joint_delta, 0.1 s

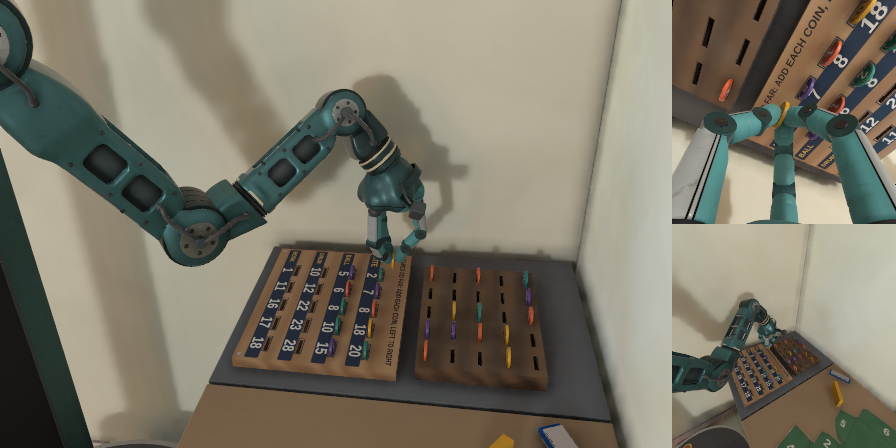R joints -48 28 96 -23 -89 -149, 436 332 81, 1 0 -100, -98 -18 -1, 1, tips 0 -12 152, 7 4 151, -6 3 151. Torso joints 523. Base. Camera 679 -511 628, -32 81 -49, 94 35 -4

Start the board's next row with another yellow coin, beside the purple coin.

R438452581466447531499t500516491i488490491m513489490
